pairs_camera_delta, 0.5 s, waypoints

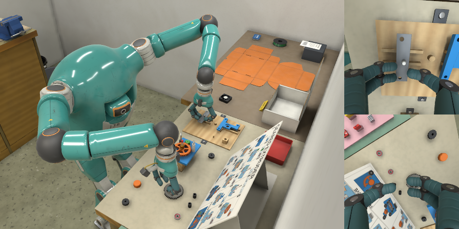R -18 233 981, 0 77 64, -56 -53 64, 19, tips 0 -19 130, 12 17 130, -12 18 130. L 136 23 1399, 0 78 63, 85 33 -40, 17, tips 0 18 129, 12 -16 131, -12 -16 130. Base. Camera 1783, 1 -77 -64

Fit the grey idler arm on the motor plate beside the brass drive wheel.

R: position x=+0 y=+0 z=+0 grip=-1 thumb thumb_x=+0 thumb_y=+0 thumb_z=+0 index index_x=+0 index_y=+0 index_z=+0 middle middle_x=+0 middle_y=-1 middle_z=+0 | L: position x=-34 y=-1 z=-82 grip=-15 thumb thumb_x=+0 thumb_y=-6 thumb_z=-2 index index_x=+0 index_y=+4 index_z=-1 middle middle_x=+0 middle_y=+5 middle_z=-2 | base forward=+0 left=+0 turn_left=+0.0
